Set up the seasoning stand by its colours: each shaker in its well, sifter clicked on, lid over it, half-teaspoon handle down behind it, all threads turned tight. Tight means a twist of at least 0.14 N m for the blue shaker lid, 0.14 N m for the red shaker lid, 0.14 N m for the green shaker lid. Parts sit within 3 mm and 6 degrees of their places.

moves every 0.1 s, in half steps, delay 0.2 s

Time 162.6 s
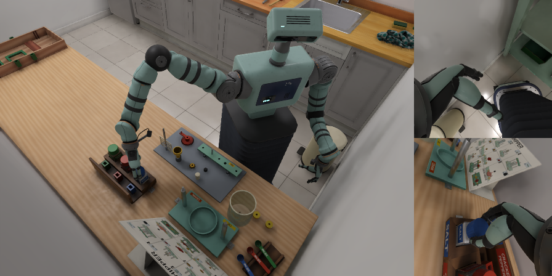C552 R441732383500600500507500400037t513513604i518563605m504562605e468633441 L642788417445577533447437557081t513510603i518411604m503410605e661750489

hold
R502498504500500500500
R502498504t502515497i500490498m500495498
R502498504500498500500t501505500i500497500m500498500
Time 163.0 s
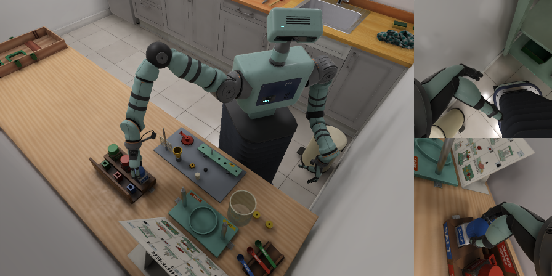C552 R441732383499600500497500400037t513513604i518563605m504562605e468632442 L641788416445577533447437557081t513510603i518411604m503410605e661750489

R502498504500496500500t500499500i500501500m500501500
Rt500499500i500501500m500501500
R500500502500490500500t500498500i500501500m500502500
R500498500500454500500t500498500i500502500m500502500
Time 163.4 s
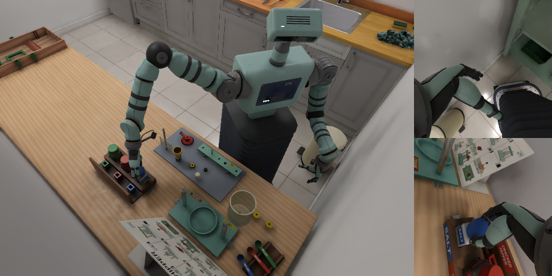C552 R441732384500600500497500400039t513512605i518564605m504563605e468632442 L642788416445577533447437557081t513510603i518411604m503410605e661750489

R502496502500416500500t500494500i500505500m500507500e482530478
R502496504500400500500t500496500i500505500
R502496504500398500500t500498500
R502496502500398498500
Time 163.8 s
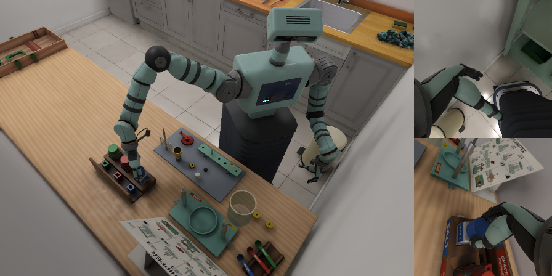C552 R441733383499600500531500405044t513510605i518567605m504566605e466635439 L642788416445577533447437557081t513510603i518411604m503410605e661750489

R504496502502398498500
R504498504502398500500
R502496504500398500500
R502496502500398500500
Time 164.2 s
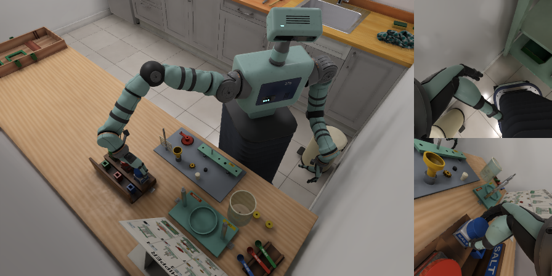C552 R441733383500600500589500455051t513508605i518570605m504571605e462647432 L641788416445577533447437557081t513510603i518411604m503410605e661750489

R502496502502398500500
R502496502502398500500
R504496502500396500500
R504496502500396502500
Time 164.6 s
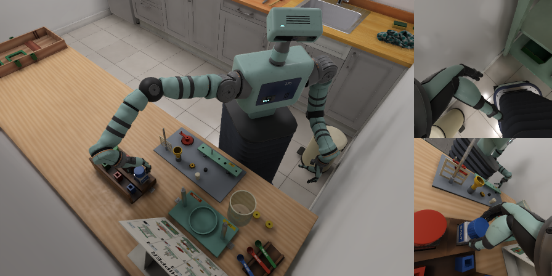C552 R441732384500600500595500530051t513508605i518570605m504571605e460659425 L641788416445577533447437557081t513510603i518411604m503410605e661750489

R504496502500396502500
R502496502500396500500
R502496502500398500500
R502496502500398500500
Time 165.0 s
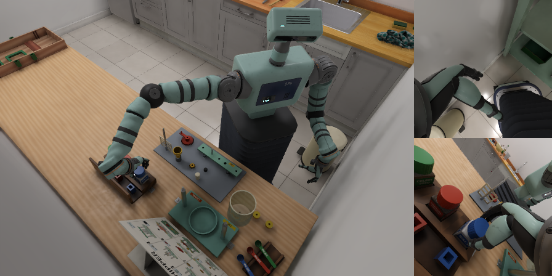C552 R441733384500600500546500589051t513508605i518570605m504571605e461661422 L642788416445577533447437557081t513510603i518411604m503410605e661750489

R502496504500398500500
R502496504500398502500
R502496504500398502500
R502496502500398500500
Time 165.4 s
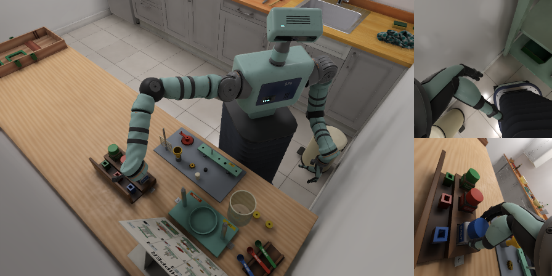C552 R441733384500600500470500595051t513508605i518570605m504571605e461655425 L641788416445577533447437557081t513510603i518411604m503410605e661750489

R502496502500406498500e506460538
R502496504500444498500
R502496502500482500500
hold
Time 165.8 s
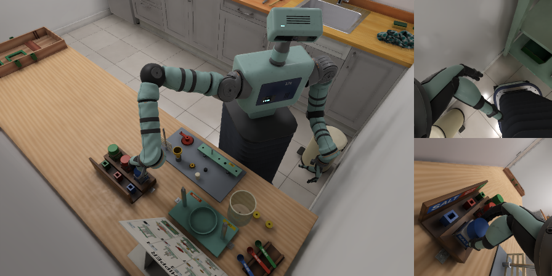C552 R441733384500600501412499547051t513508605i518570605m504571605e462645433 L642788416445577533447437557081t513510603i518411604m503410605e661750489

hold
Rt500503500i500497500m499497500
R502496504498502500500t500509500i500491500m499492500
R500496504498504500500t500502500i500497500m500497500
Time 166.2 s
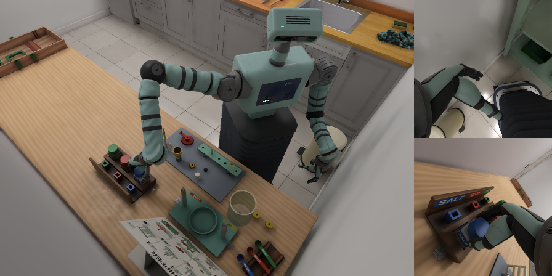C552 R441733383500600501408499540051t513508605i518570605m504571605e462644434 L641788416445577533447437557081t513510603i518411604m503410605e661750489

Rt500507500i500496500m500498500
R502496502500502500500t501512498i500494499m500498499
R502496502500510500500t501520496i499488498m500495499
R500496502500546500500t501517496
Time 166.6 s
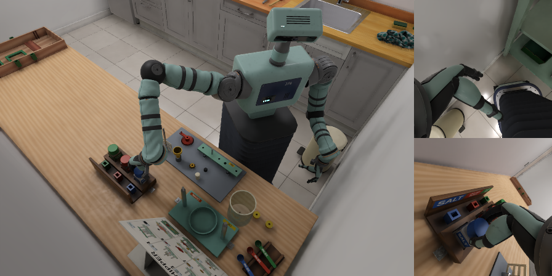C552 R441733384500600500409500542042t513512605i518566605m503566605e462644434 L642788416445577533447437557081t513510603i518411604m503410605e661750489

R500496502500582500500t502518496i499485497m500493499
R502498502500598500500
R502498504500602500500
R502498504500602500500t502518496
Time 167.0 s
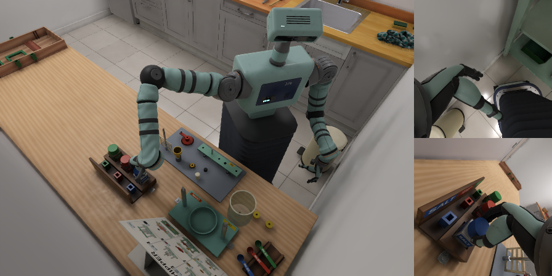C552 R441732384500600500428500569037t512516604i518565605m503565605e462649430 L642788416445577533447437557081t513510603i518411604m503410605e661750489

R502498504500602502500
R502498504500602502500
R500498504500602500500
R500498502500600500500
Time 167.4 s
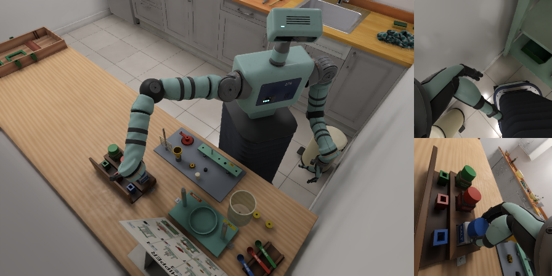C552 R441733384500600500498500600037t512515604i518565605m503564605e461658423 L641788416445577533447437557081t513510603i518411604m503410605e661750489

R502498502500600500500
R502498504500600500500
R502498504498600500500
R502498504498602502500
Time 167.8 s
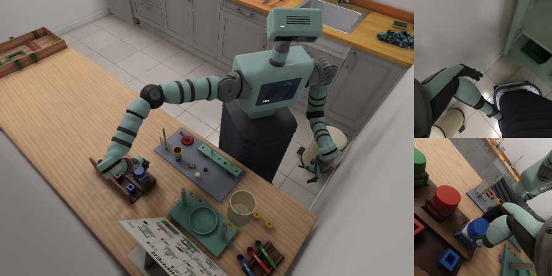C552 R441733384500600501569500572037t512515604i518565605m503564605e461662422 L641788416445577533447437557081t513510603i518411604m503410605e661750489

R502498504500602500500
R502498502500602500500
R502498502498602500500
R502498504498602502500e514438534
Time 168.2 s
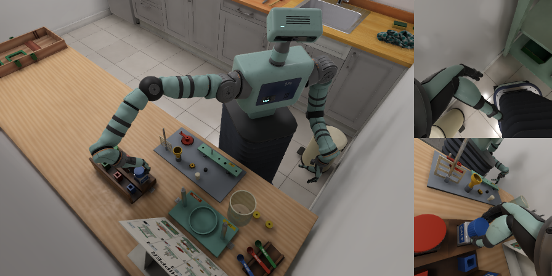C552 R441733384500600501600500504037t512515604i518564605m503564605e460656427 L642788417445577533447437557081t513510603i518411604m503410605e661750489

R502498504500602502500
R502498502500604500500
R502498502498604500500
R502498502498602500500
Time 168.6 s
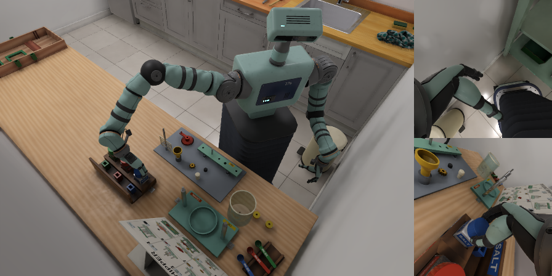C552 R441733384500600500574501432037t512515604i518564605m503564605e463643434 L642788417445577533447437557081t513510603i518411604m503410605e661750489

R502496502500594500500
R502498502500558500500
R502498502500520502500
hold
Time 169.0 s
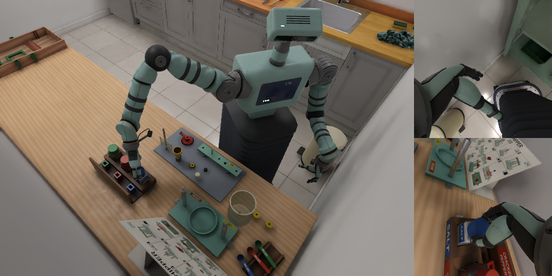C552 R441733384500600500506500400037t512515604i518564605m503564605e468633441 L642788417445577533447437557081t513510603i518411604m503410605e661750489

hold
R500496502500498500500t502515497i500490498m500496499
Rt501505500i500497500m500499500
R500498502500496500500t500499500i500501500m500501500
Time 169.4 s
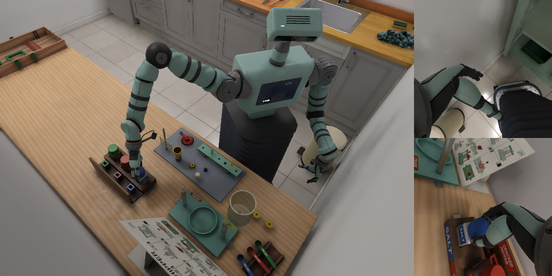C552 R441733384500600500497500400037t512515604i518564605m503564605e468632442 L641788416445577533447437557081t513510603i518411604m503410605e661750489

R502496502500490500500t500499500i500501500m500501500
R502496500500456500500t499498500i500502500m500502500
R500496500500416500500t500498500i500502500m500503500
R502496502500400500500t500495500i500505500m500505500
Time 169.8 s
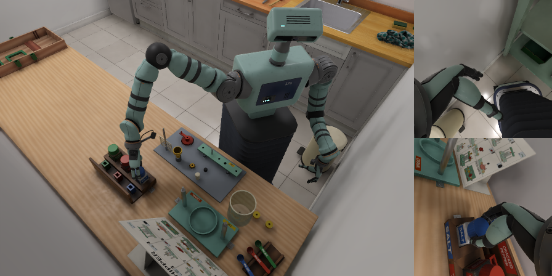C552 R441733384500600500501500400040t512513604i518566605m503565605e468632441 L642788416445577533447437557081t513510603i518411604m503410605e661750489

R502498504500398500500t500495500i500503500
R502498504500398500500t500496500i500502500
R502496502502398500500t500499500
R502496502502398500500t501500500
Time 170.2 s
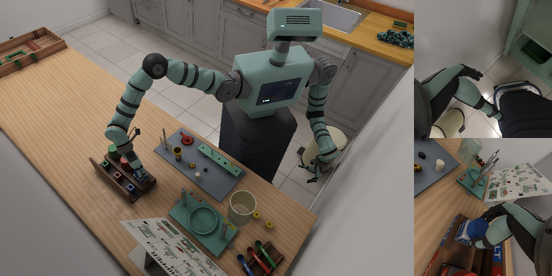C552 R441733384499600500565500424048t512509605i518570605m503569605e464640435 L641788416445577533447437557081t513510603i518411604m503410605e661750489

R502496504502398500500
R502496504502398500500m501500500
R504496502500398500500
R504496502500398500500
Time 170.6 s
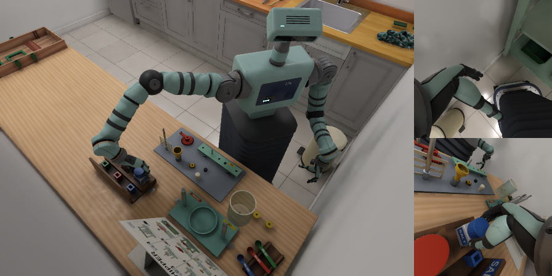C552 R441733384499600500600500492050t513508605i518570605m503570605e460653429 L641788416445577533447437557081t513510603i518411604m503410605e661750489

R504496502502396500500
R502496502502396500500
R502496502500396500500
R504496502500396500500
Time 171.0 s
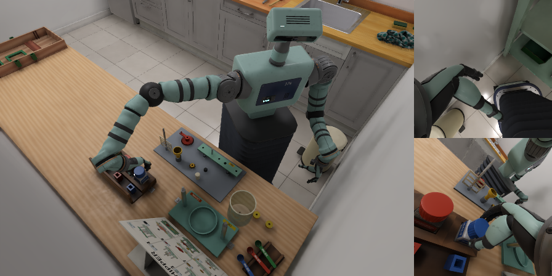C552 R441733384500600500577500564050t513508605i518570605m504570605e460662423 L641788416445577533447437557081t513510603i518411604m503410605e661750489

R502496502500398502500
R502496502500398502500
R502496502500396500500
R502496502500398500500
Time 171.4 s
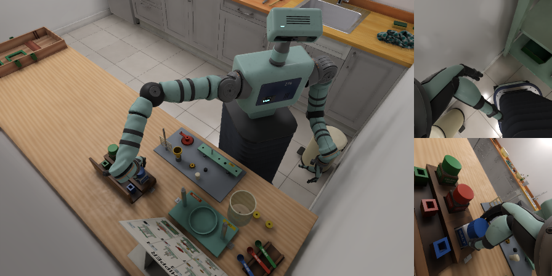C552 R441733384500600500509500600050t513508605i518570605m504570605e461659423 L642788416445577533447437557081t513510603i518411604m503410605e661750489

R502496502500400500500
R502496504500400500500
R502496504500406500500e506458540
R502496504500442498500
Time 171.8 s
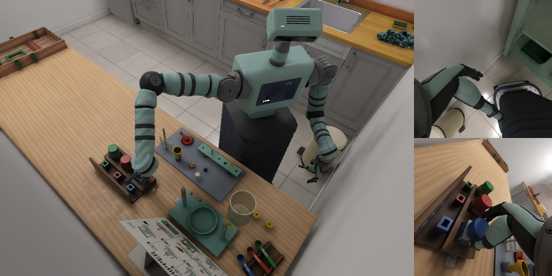C552 R441733383500600500436500576050t513508605i518570605m504570605e462650428 L642788416445577533447437557081t513510603i518411604m503410605e661750489

R502496502500480498500
hold
hold
hold
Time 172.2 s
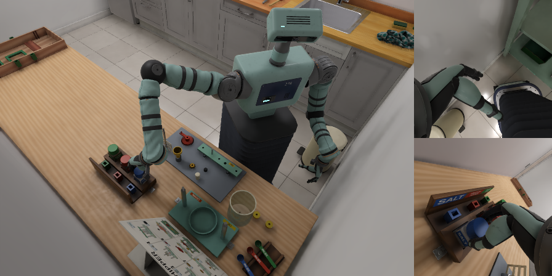C552 R441733384500600501408500540050t513508605i518570605m504570605e462644434 L642788417445577533447437557081t513510603i518411604m503410605e661750489

hold
Rt500506500i500494500m500495500
R502496504498502500500t500511500i500489500m500489500
R500498502500504500500t500505500i500497500m500499500
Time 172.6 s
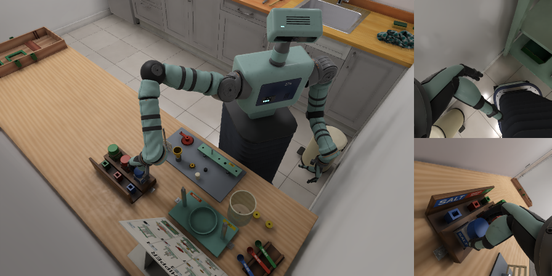C552 R441733384500600501408500540050t513508605i518570605m504570605e462644434 L641788416445577533447437557081t513510603i518411604m503410605e661750489

Rt501513498i500492499m500497499
R502496502500502500500t502524494i499486497m500495498
R502496504498510500500t503530491i499480495m500491498
R500496502498546502500
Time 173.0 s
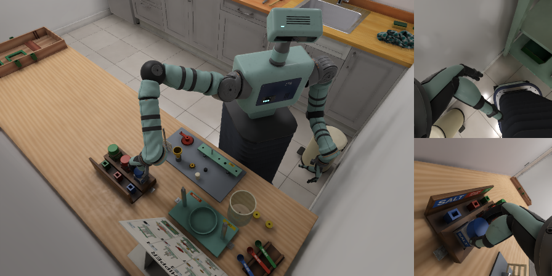C552 R441733384500600501409500542040t513513605i518565605m504566605e462645433 L642788416445577533447437557081t513510603i518411604m503410605e661750489

R500498502500584502500t503530491i499477494m500489498
R502498502500600500500
R502498502500602500500
R502498504500602500500t504530490
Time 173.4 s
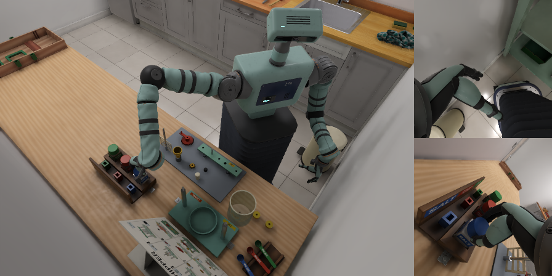C552 R441733384500600500428500570036t512516604i518565605m504564605e462649429 L642788417445577533447437557081t513510603i518411604m503410605e661750489

R502498504500604500500
R500498504500604500500
R500498504500602500500
R502498504500602500500
